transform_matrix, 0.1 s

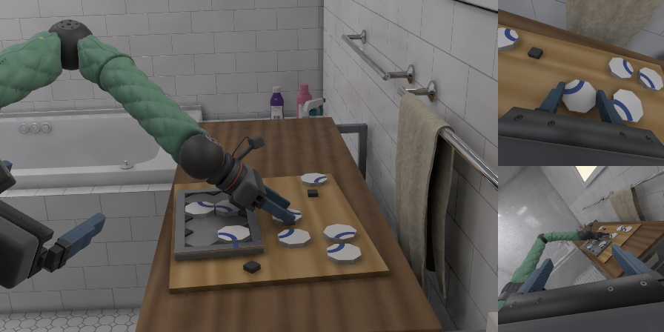R 629 -49 1151, 8 99 -10, 91 -12 -41, 110. L 788 537 872, 75 24 -62, 30 -95 0, 59. Base. Camera 970 -573 1404, -21 91 -36, 98 21 -4
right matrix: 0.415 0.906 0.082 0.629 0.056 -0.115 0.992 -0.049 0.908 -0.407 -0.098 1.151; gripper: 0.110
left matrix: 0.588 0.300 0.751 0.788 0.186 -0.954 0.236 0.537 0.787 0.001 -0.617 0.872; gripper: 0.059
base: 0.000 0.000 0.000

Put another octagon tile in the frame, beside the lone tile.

right matrix: 0.414 0.906 0.082 0.629 0.054 -0.115 0.992 -0.049 0.909 -0.406 -0.097 1.150
left matrix: 0.587 0.301 0.751 0.787 0.186 -0.954 0.237 0.535 0.788 0.001 -0.616 0.881; gripper: 0.051
